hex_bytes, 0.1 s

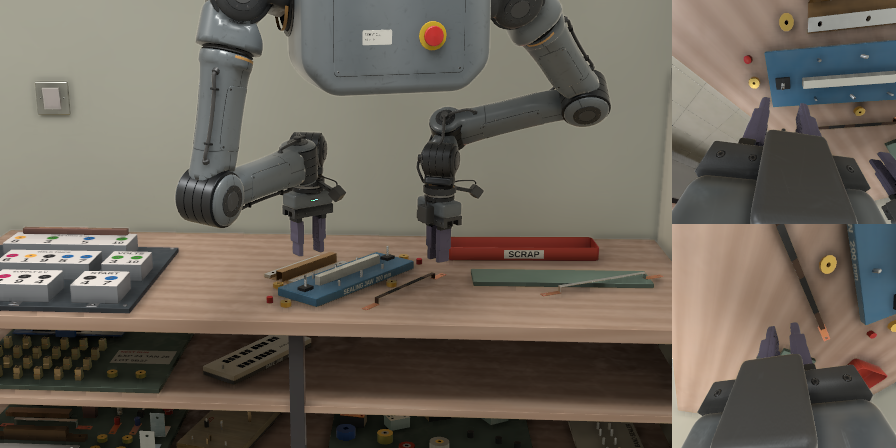R 214 629 2022, 0 100 1, -53 -1 85, 20. L -63 596 1974, -1 100 0, 83 0 56, 40. Base. Camera 713, 0 27 96, 100 1 0

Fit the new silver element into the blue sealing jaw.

7107857BB7FB7FD962CA7800800800800800800938800800800
